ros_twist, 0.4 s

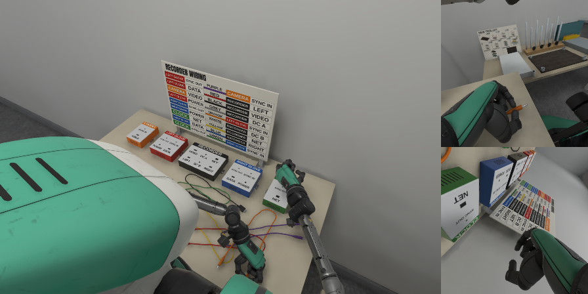R 654 -135 188, 98 -12 -17, 12 99 1, 11, tips 18 29 106, 18 66 108, 6 44 74, -10 40 66, -21 39 60. L 260 -140 25, -48 -2 -88, -5 100 0, 0, tips 18 -35 106, 19 -56 108, 6 -43 69, -10 -40 61, -21 -40 55. Base. Camera -21 -220 917, 61 37 -70, 51 -86 -1

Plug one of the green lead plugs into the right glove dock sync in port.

right_twist: {linear: {x: 0.000, y: 0.000, z: 0.000}, angular: {x: 0.00, y: 0.00, z: 0.00}}
right_gripper: {position: 0.011}
right_thumb: {thumb_x: 0.000, thumb_y: 0.000, thumb_z: 0.000}
right_index: {index_x: 0.000, index_y: 0.000, index_z: 0.000}
right_middle: {middle_x: 0.000, middle_y: 0.000, middle_z: 0.000}
right_ring: {ring_x: 0.000, ring_y: 0.000, ring_z: 0.000}
right_little: {little_x: 0.000, little_y: 0.000, little_z: 0.000}
left_twist: {linear: {x: 0.021, y: 0.007, z: 0.072}, angular: {x: 0.02, y: -0.23, z: -0.01}}
left_gripper: {position: 0.000}
left_thumb: {thumb_x: 0.002, thumb_y: -0.004, thumb_z: -0.002}
left_index: {index_x: 0.002, index_y: 0.003, index_z: -0.002}
left_middle: {middle_x: 0.000, middle_y: -0.002, middle_z: -0.009}
left_ring: {ring_x: 0.000, ring_y: -0.002, ring_z: -0.006}
left_little: {little_x: -0.001, little_y: -0.003, little_z: -0.006}
cmd_vel: {linear: {x: 0.000, y: 0.000}, angular: {z: 0.000}}
